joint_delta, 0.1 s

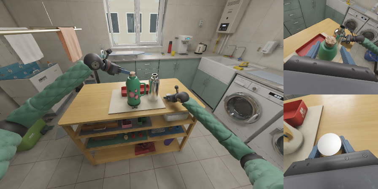R joints 21 45 -20 112 -146 57 21, 839 -363 23, 81 18 -56, 22 -98 0, 59. L joints 65 39 -49 116 72 -58 -171, 786 14 325, 46 -76 -46, -85 -52 0, 66. Torso joints 646. Base. Head -8 35. Camera 150 -14 571, 81 -11 -58, -14 -99 0

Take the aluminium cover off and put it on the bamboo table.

R500500500501500501500497 L500500500501500500501500 B500500500
